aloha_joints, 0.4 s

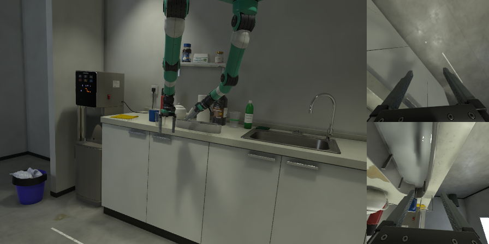R joints 15 13 55 47 -46 -76, 440 -188 982, 59 38 -71, -54 84 0, 69. L joints -26 34 21 0 -55 26, 335 37 923, 0 0 -100, 0 100 0, 80. Torso joints 563. Base. Camera -1002 732 1242, 84 -51 -17, -51 -86 6
[-0.451, 0.599, 0.364, 0.000, -0.964, 0.451, 1.00, 0.270, 0.227, 0.968, 0.828, -0.799, -1.320, 0.86, 0.563, 0.000, 0.000, 0.000]

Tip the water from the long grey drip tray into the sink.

[-0.452, 0.597, 0.367, 0.000, -0.966, 0.452, 1.00, 0.340, 0.238, 0.806, 0.958, -0.753, -1.544, 0.52, 0.563, 0.000, 0.000, 0.000]
